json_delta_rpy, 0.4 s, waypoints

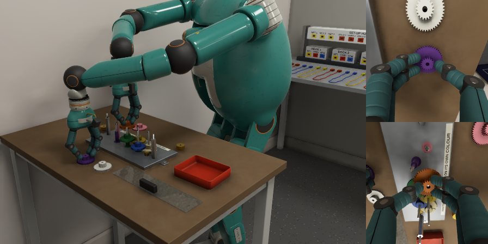R 460 117 90, -1 0 -100, -91 -41 1, 10, tips 0 -14 145, 12 13 147, -12 13 146. L 611 181 27, -1 0 -100, 91 41 -1, 22, tips 0 21 146, 12 -18 146, -12 -18 146. Base. Camera 741 1223 506, -38 -86 -35, -92 40 0

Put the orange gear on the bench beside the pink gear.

{"right": {"position": {"x": -6.1, "y": -3.4, "z": 27.7}, "rotation": {"roll": 0.0, "pitch": 0.2, "yaw": 0.6}, "grip": 0.00, "thumb": {"thumb_x": 0.0, "thumb_y": 9.1, "thumb_z": -3.3}, "index": {"index_x": 0.0, "index_y": -6.9, "index_z": -2.6}, "middle": {"middle_x": 0.0, "middle_y": -7.1, "middle_z": -2.9}}, "left": {"position": {"x": -6.8, "y": -1.5, "z": 37.0}, "rotation": {"roll": -0.2, "pitch": 0.1, "yaw": 0.0}, "grip": 0.17, "thumb": {"thumb_x": 0.0, "thumb_y": -0.9, "thumb_z": 0.0}, "index": {"index_x": 0.0, "index_y": 0.5, "index_z": 0.1}, "middle": {"middle_x": 0.0, "middle_y": 0.3, "middle_z": 0.1}}}
